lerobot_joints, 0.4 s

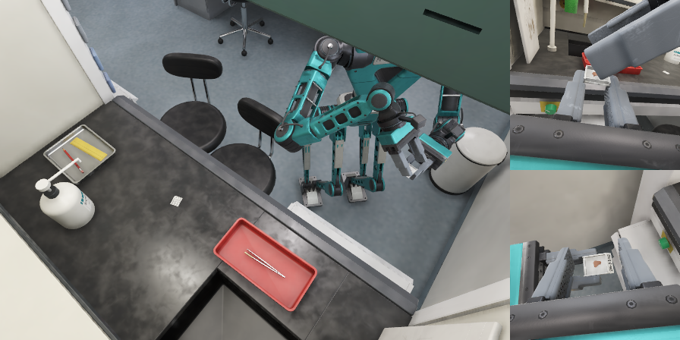R joints 64 32 -37 123 -123 93 31, 481 -79 195, 62 43 -65, 57 -82 1, 56. L joints 24 8 -31 119 -140 44 -10, 474 -70 152, 57 -82 0, -82 -57 1, 27. Torso joints 121. Camera 896 -533 926, -53 3 -85, 11 99 -3
{"right_j1.pos": 64.0, "right_j2.pos": 32.1, "right_j3.pos": -37.3, "right_j4.pos": 122.6, "right_j5.pos": -123.0, "right_j6.pos": 93.1, "right_j7.pos": 30.9, "right_grip.pos": 60, "left_j1.pos": 24.4, "left_j2.pos": 7.5, "left_j3.pos": -31.3, "left_j4.pos": 118.7, "left_j5.pos": -139.6, "left_j6.pos": 44.4, "left_j7.pos": -9.7, "left_grip.pos": 29, "t1.pos": 120.6}

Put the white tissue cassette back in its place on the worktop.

{"right_j1.pos": 61.5, "right_j2.pos": 33.1, "right_j3.pos": -37.7, "right_j4.pos": 123.6, "right_j5.pos": -124.1, "right_j6.pos": 91.4, "right_j7.pos": 30.8, "right_grip.pos": 60, "left_j1.pos": 24.4, "left_j2.pos": 7.5, "left_j3.pos": -31.3, "left_j4.pos": 118.7, "left_j5.pos": -139.6, "left_j6.pos": 44.4, "left_j7.pos": -9.7, "left_grip.pos": 1, "t1.pos": 120.6}
